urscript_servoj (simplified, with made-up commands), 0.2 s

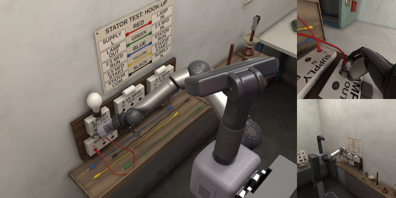R joints 116 17 54 103 31 25 -148, 560 109 217, 76 -2 -65, 3 100 0, 2, tips 15 28 91, 15 48 92, 6 38 53, -8 36 47. Torso joints 821. Base. Camera -167 515 1181, 52 -50 -70, -70 -71 -1
servoj([2.0222, 0.3031, 0.9461, 1.7901, 0.5434, 0.4278, -2.5868])
rq_move(248)
set_thumb([0.015, 0.028, 0.091])
set_index([0.015, 0.048, 0.092])
set_middle([0.006, 0.038, 0.053])
set_ring([-0.008, 0.036, 0.047])
set_torso([0.821])
set_base([0.000, 0.000, 0.0000])

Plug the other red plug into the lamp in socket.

servoj([2.0264, 0.3011, 0.9409, 1.7781, 0.5503, 0.4194, -2.5896])
rq_move(255)
set_thumb([0.020, 0.057, 0.066])
set_index([0.023, 0.021, 0.065])
set_middle([0.006, 0.037, 0.053])
set_base([0.000, 0.000, -0.0001])
